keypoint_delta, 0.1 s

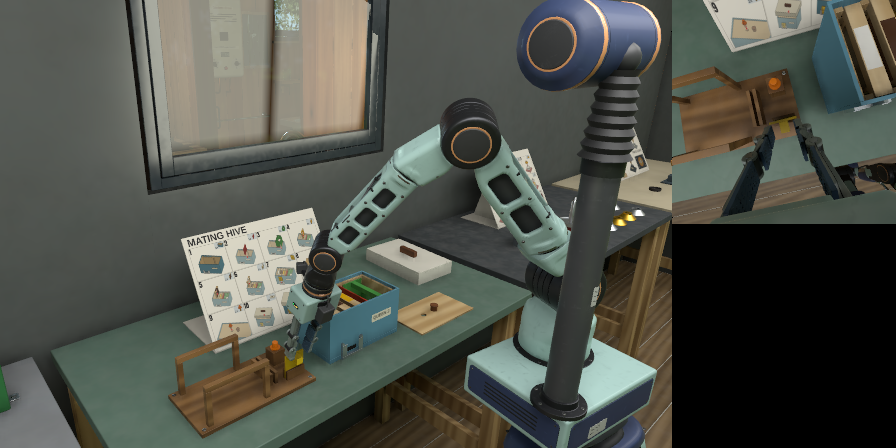R -75 660 1008, -23 94 26, 76 0 66, 36. Base. Camera 760, 0 34 94, 100 -1 0

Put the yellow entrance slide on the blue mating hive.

R501521499498500502498500502
